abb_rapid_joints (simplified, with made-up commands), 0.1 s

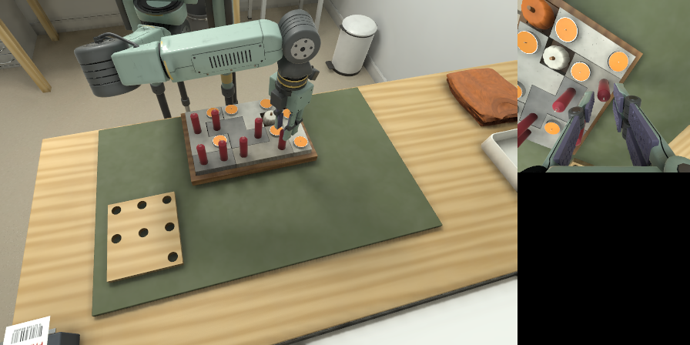R joints 8 113 -76 104 -64 97 -36, 523 345 139, 0 0 -100, 69 72 0, 28. Torso joints 618. Base. Camera 1011 282 701, -53 0 -85, -4 100 3
MoveAbsJ [7.8,112.9,-76.0,103.7,-64.2,97.0,-36.0], v10, fine, tool0;
g_MoveTo 28.3;
Set_torso [618.2];
Set_base [0.0,0.0,0.0];

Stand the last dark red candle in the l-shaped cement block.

MoveAbsJ [8.4,114.9,-73.2,102.6,-61.6,99.4,-36.1], v200, fine, tool0;
Set_base [-0.1,0.2,0.0];
